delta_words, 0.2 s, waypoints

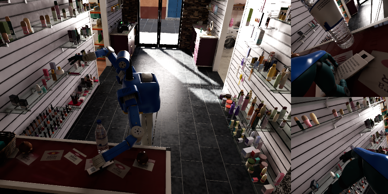R -694 660 1648, -82 37 -43, -47 0 88, 96, tips 15 -12 123, 21 105 124, 4 106 125. L -319 1162 880, 7 100 5, 60 0 -80, 28, tips 16 -17 107, 16 -76 107, 6 -44 67. Base. Camera 2113, 1 53 85, 100 -1 0

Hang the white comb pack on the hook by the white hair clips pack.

R right 0 tipnear 1t500500500i500500500 L right 38 up 69 near 8 ccw 7 close 15t500494499i501507499m500500496 B500500500
